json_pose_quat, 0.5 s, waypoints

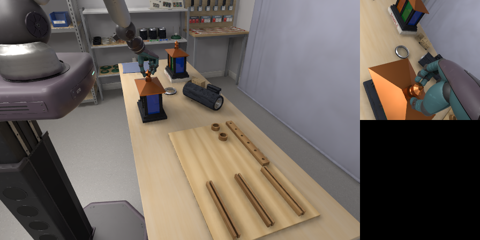R 286 446 223, 0 -1 -100, 66 75 -1, 33, tips 15 23 124, 24 70 125, 6 71 126, -10 41 66, -22 39 59. Base. Camera 367 -487 578, 7 82 -56, 100 -8 1
{"arm": {"position": [0.286, 0.446, 0.223], "rotation": [0.000, -0.351, -0.936, 0.005], "gripper": 0.033, "thumb": [0.015, 0.023, 0.124], "index": [0.024, 0.070, 0.125], "middle": [0.006, 0.071, 0.126], "ring": [-0.010, 0.041, 0.066], "little": [-0.022, 0.039, 0.059]}, "base": [0.000, 0.000, 0.000]}

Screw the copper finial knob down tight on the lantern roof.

{"arm": {"position": [0.286, 0.447, 0.224], "rotation": [0.002, 0.066, -0.998, 0.002], "gripper": 0.032, "thumb": [0.014, 0.022, 0.124], "index": [0.024, 0.071, 0.125], "middle": [0.006, 0.070, 0.126], "little": [-0.022, 0.040, 0.059]}, "base": [-0.001, 0.000, 0.000]}
